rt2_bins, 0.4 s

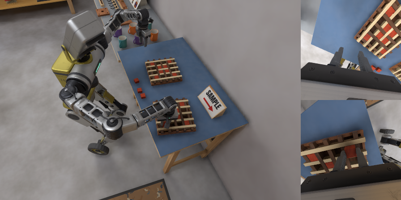R 544 -188 66, 1 0 -100, -96 -28 -1, 30. L 313 350 192, 0 0 -100, 72 -69 0, 44. Base. Camera 499 -661 983, -6 56 -83, 99 16 3

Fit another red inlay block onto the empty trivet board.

0 128 128 120 128 128 128 255 128 128 128 128 128 128 153 128 128 128
